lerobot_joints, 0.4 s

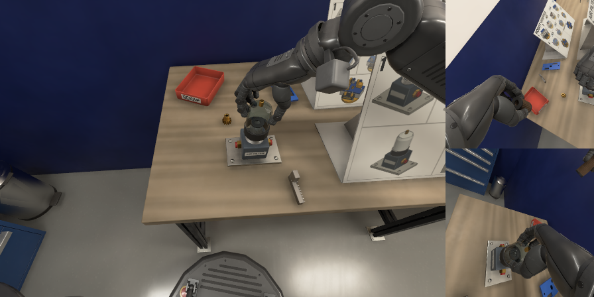R joints 98 33 -66 110 92 -75 6, 446 -13 961, 0 0 -100, 32 95 0, 45, tips 15 18 124, 21 78 125, 3 78 125, -13 70 121, -28 72 109. L joints 139 42 -90 79 107 -84 12, 542 199 1172, 0 0 -100, -86 50 0, 21, tips 16 -28 124, 21 -63 126, 4 -64 124, -13 -58 121, -28 -59 110. Torso joints 175. Base. Head 9 45. Camera 159 13 1244, 56 11 -82, 15 -99 -3
{"right_j1.pos": 97.6, "right_j2.pos": 33.0, "right_j3.pos": -66.1, "right_j4.pos": 110.1, "right_j5.pos": 91.8, "right_j6.pos": -75.0, "right_j7.pos": 6.1, "right_grip.pos": 47, "right_thumb_x.pos": 15.0, "right_thumb_y.pos": 18.3, "right_thumb_z.pos": 124.2, "right_index_x.pos": 20.6, "right_index_y.pos": 78.1, "right_index_z.pos": 125.4, "right_middle_x.pos": 3.4, "right_middle_y.pos": 78.3, "right_middle_z.pos": 125.4, "right_ring_x.pos": -12.6, "right_ring_y.pos": 69.9, "right_ring_z.pos": 121.4, "right_little_x.pos": -27.5, "right_little_y.pos": 72.1, "right_little_z.pos": 109.1, "left_j1.pos": 139.1, "left_j2.pos": 42.1, "left_j3.pos": -89.9, "left_j4.pos": 78.8, "left_j5.pos": 107.4, "left_j6.pos": -84.3, "left_j7.pos": 11.7, "left_grip.pos": 22, "left_thumb_x.pos": 15.6, "left_thumb_y.pos": -27.6, "left_thumb_z.pos": 124.3, "left_index_x.pos": 20.6, "left_index_y.pos": -63.2, "left_index_z.pos": 125.7, "left_middle_x.pos": 3.9, "left_middle_y.pos": -63.6, "left_middle_z.pos": 124.2, "left_ring_x.pos": -12.7, "left_ring_y.pos": -57.5, "left_ring_z.pos": 121.3, "left_little_x.pos": -27.8, "left_little_y.pos": -59.0, "left_little_z.pos": 109.6, "t1.pos": 175.4, "forward.pos": 0.0, "left.pos": 0.0, "turn_left.pos": 0.0, "pan.pos": 8.9, "tilt.pos": 45.3}

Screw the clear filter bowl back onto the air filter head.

{"right_j1.pos": 97.2, "right_j2.pos": 33.4, "right_j3.pos": -66.2, "right_j4.pos": 110.8, "right_j5.pos": 91.1, "right_j6.pos": -74.5, "right_j7.pos": 6.2, "right_grip.pos": 32, "right_thumb_x.pos": 18.6, "right_thumb_y.pos": 59.5, "right_thumb_z.pos": 109.1, "right_index_x.pos": 20.7, "right_index_y.pos": 51.9, "right_index_z.pos": 119.2, "right_middle_x.pos": 4.6, "right_middle_y.pos": 62.1, "right_middle_z.pos": 121.3, "right_ring_x.pos": -12.5, "right_ring_y.pos": 69.6, "right_ring_z.pos": 121.1, "right_little_x.pos": -27.5, "right_little_y.pos": 72.0, "right_little_z.pos": 109.1, "left_j1.pos": 139.1, "left_j2.pos": 42.1, "left_j3.pos": -89.9, "left_j4.pos": 78.8, "left_j5.pos": 107.4, "left_j6.pos": -84.3, "left_j7.pos": 11.7, "left_grip.pos": 6, "left_thumb_x.pos": 16.6, "left_thumb_y.pos": -55.6, "left_thumb_z.pos": 113.3, "left_index_x.pos": 20.2, "left_index_y.pos": -45.0, "left_index_z.pos": 118.5, "left_middle_x.pos": 4.9, "left_middle_y.pos": -52.6, "left_middle_z.pos": 120.2, "left_ring_x.pos": -12.7, "left_ring_y.pos": -58.1, "left_ring_z.pos": 121.3, "left_little_x.pos": -27.8, "left_little_y.pos": -59.0, "left_little_z.pos": 109.6, "t1.pos": 175.4, "forward.pos": 0.1, "left.pos": -0.1, "turn_left.pos": 0.0, "pan.pos": 8.9, "tilt.pos": 45.3}
